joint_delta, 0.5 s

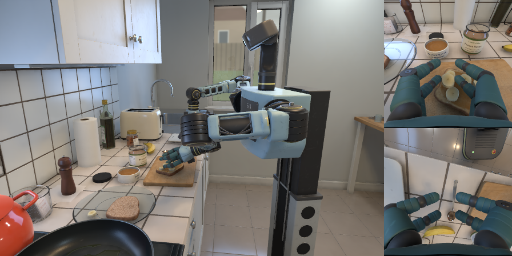R joints 66 116 -68 135 -83 82 110, 282 -419 113, 0 0 -100, 0 100 0, 24, tips 19 -20 109, 19 20 109, -19 20 109, -19 -20 109. L joints 88 -3 -117 111 14 -90 -154, 439 -117 80, 88 -24 -41, -27 -96 0, 25, tips 19 20 131, 19 -21 131, -19 -21 131, -19 21 131. Torso joints 746. Base. Camera 428 892 489, -10 -96 -25, -99 11 0

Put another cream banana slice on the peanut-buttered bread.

R500499500500500500501501t500500500i500500500m500501500r500500500 L530492450550399679477499t500500500i500500500m500502500r500497499 B500500500
